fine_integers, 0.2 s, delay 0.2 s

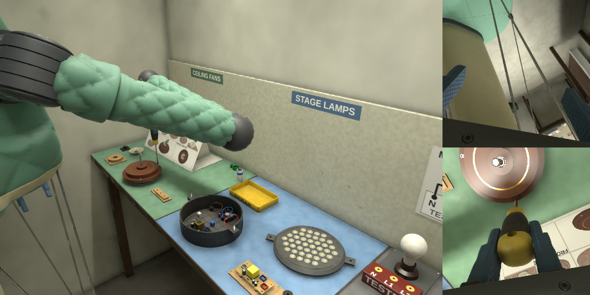R 652 -2 207, -1 1 -100, 52 86 0, 31. L 244 278 -8, -16 -65 -74, 51 -70 50, 110. Base. Camera -295 -895 679, 79 46 -41, 50 -87 -2
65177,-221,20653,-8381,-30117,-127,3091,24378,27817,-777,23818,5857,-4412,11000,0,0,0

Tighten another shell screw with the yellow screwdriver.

65209,-259,21602,-15969,-26929,-147,2176,24360,27806,-764,23824,5856,-4401,11000,-5,-3,1
